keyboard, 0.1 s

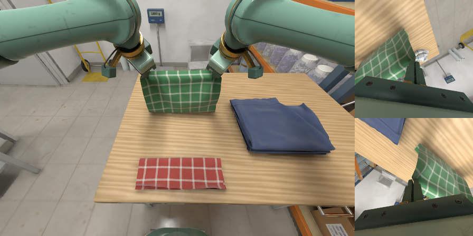R 133 245 405, -1 86 51, -67 37 -64, 2. L -113 246 408, 1 86 50, -67 -37 64, 2. Base. Head 0 50. Camera 1251, 0 77 64, 100 0 0

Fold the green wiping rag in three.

R> f9 s13 k1 x1 L> f9 s13 k1 x2
